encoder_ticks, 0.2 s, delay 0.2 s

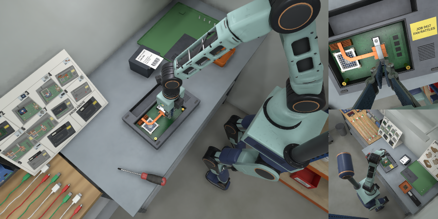R joints -25 29 10 114 -8 39 44, 399 242 46, -1 -1 -100, -7 -100 1, 7. Torso joints 355. Base. Camera 178 574 884, 27 -36 -89, -79 -61 0
1765,2374,2163,3340,1958,2490,2547,7,355,0,0,2048

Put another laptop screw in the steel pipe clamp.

1765,2376,2163,3340,1958,2489,2546,18,355,0,0,2048
